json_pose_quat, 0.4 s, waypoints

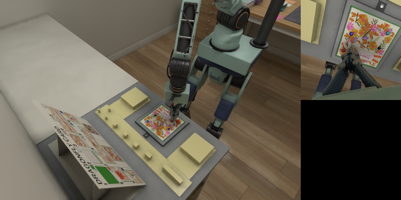R 460 9 48, 0 0 -100, 48 -88 0, 0. Base. Camera 967 293 778, -52 -43 -74, -64 77 0
{"arm": {"position": [0.460, 0.009, 0.048], "rotation": [0.002, -0.969, -0.247, -0.001], "gripper": 0.000}, "base": [0.000, 0.000, 0.000]}

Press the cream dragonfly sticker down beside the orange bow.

{"arm": {"position": [0.457, 0.016, 0.038], "rotation": [0.001, -0.979, -0.206, -0.002]}}
